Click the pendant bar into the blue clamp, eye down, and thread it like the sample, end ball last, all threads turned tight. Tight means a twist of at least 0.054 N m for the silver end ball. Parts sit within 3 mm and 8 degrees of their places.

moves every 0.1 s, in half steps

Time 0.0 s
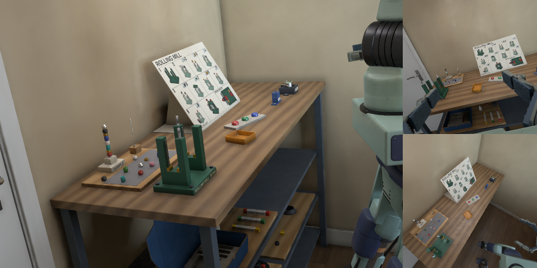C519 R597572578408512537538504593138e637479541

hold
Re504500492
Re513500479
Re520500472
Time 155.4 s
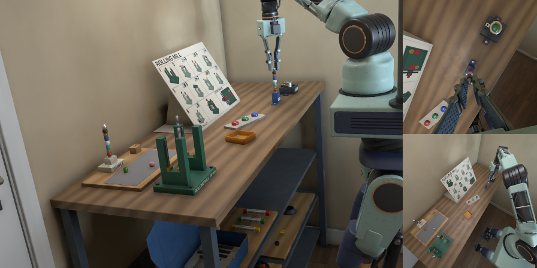C519 R562601711500600500598500521014e561514624

R494498499498524501500
hold
hold
R496498498501504502500
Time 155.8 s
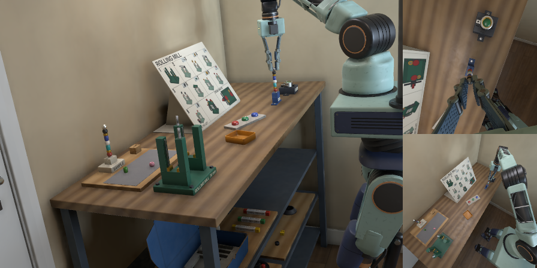C519 R562601711500600500599500510013e561515624

R496498498501508502500
R496498498500506500500
hold
hold
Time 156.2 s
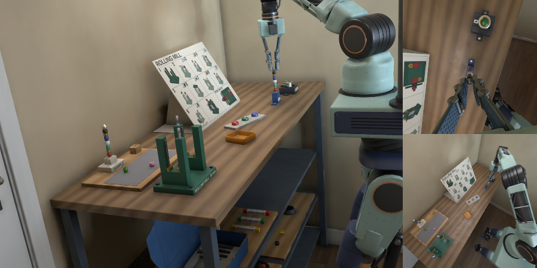C519 R561601711500600500600499505013e561515624

R496498498498500501522
hold
R496500498500498500500
hold
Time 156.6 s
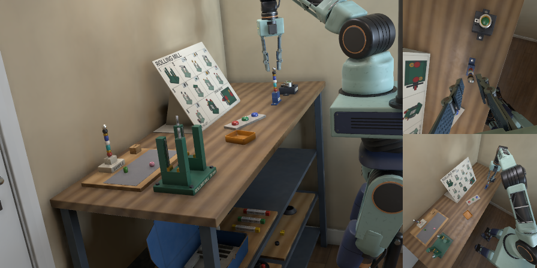C519 R561601710500600500600500505036e561515624

R500496500500498500500
R503476501500488500500
R503454498500476500500
R503442483500470500500
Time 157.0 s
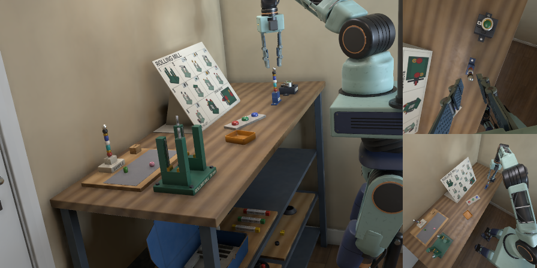C519 R561595710500600500599500515035e562513623

R508440468500468500500
R512444449500470500500
R518448437500472500500
R518456440500476500500
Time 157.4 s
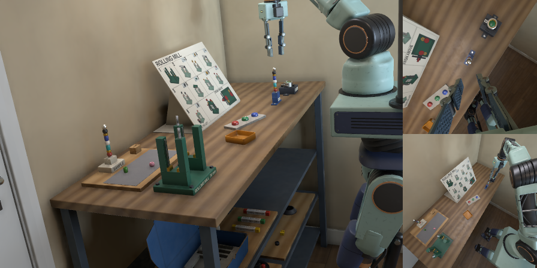C519 R563585702500600500594500535035e563499613

R514464452499480498500
R507482474497488499500
R502496492
R500502500
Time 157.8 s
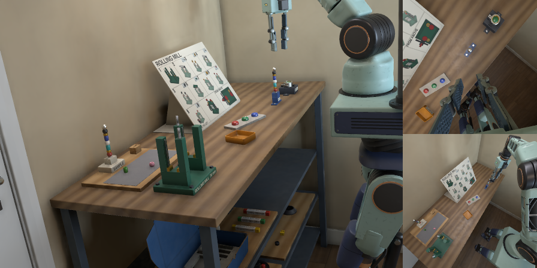C519 R565578694500600500589500546035e565493607

hold
hold
hold
hold
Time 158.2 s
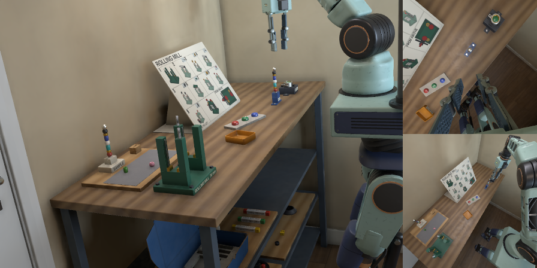C519 R565578694500600500589500546035e564493607

hold
hold
hold
hold
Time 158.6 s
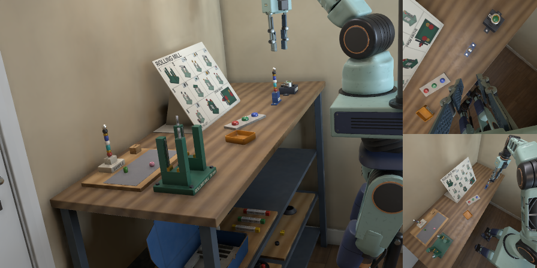C519 R565578694500600500589500546035e564493607

done
